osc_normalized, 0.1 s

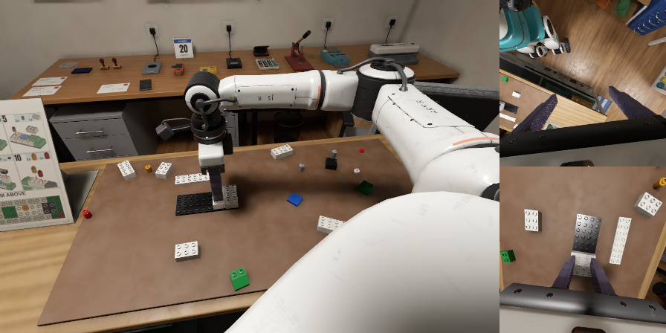R 479 -268 919, 0 0 -100, 83 -56 0, 37. L 332 376 1275, 0 0 -100, 0 100 0, 128. Base. Head -43 43. Camera 131 -56 1371, 54 -50 -68, -68 -73 0

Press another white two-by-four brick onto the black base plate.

[0.000, 0.000, -0.019, 0.000, 0.000, 0.000, 0.41, 0.000, 0.000, 0.000, 0.000, 0.000, 0.000, -1.00, 0.000, 0.000, 0.000, 0.000, 0.000]
